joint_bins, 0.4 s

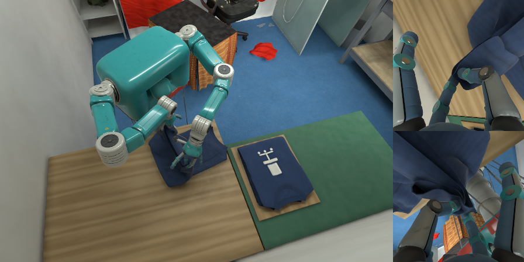R joints 98 50 -83 134 -71 70 121, 242 -105 172, -23 8 -97, -90 35 24, 0, tips 0 -4 121, 75 0 122, 0 7 125, -76 0 122. L joints 94 6 -72 63 -89 56 -129, 477 -203 182, 11 -56 -82, -91 28 -31, 0, tips 0 8 120, 75 0 122, 0 -5 124, -75 0 122. Torso joints 413. Base. Camera 760 -451 1132, -34 37 -86, 74 67 0

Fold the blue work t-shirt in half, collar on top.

129 103 114 117 102 123 144 0 128 128 128 128 128 128 128 128 128 128 128 128 122 127 123 114 136 141 112 0 128 128 128 128 128 128 128 128 128 128 128 128 128 128 128 128
